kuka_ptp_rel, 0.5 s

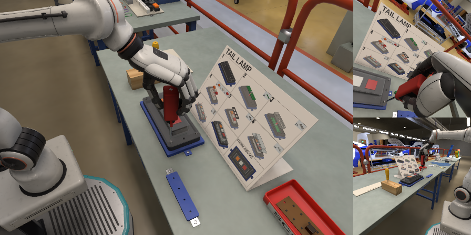R joints 32 -13 98 -20 67 -22, 490 -254 1086, -2 -7 -100, 88 -48 2, 36, tips 22 43 175, 30 99 178, 5 100 178, -18 93 173, -39 97 155. Torso joints 322. Base. Camera 230 -675 1533, 39 58 -72, 83 -56 0

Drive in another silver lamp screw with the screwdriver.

PTP_REL {A1 -0.19, A2 0.11, A3 -0.04, A4 -0.13, A5 -0.07, A6 0.25}
GRIP(20.7)
SET_thumb({thumb_x -1.5, thumb_y -0.1, thumb_z 0.9})
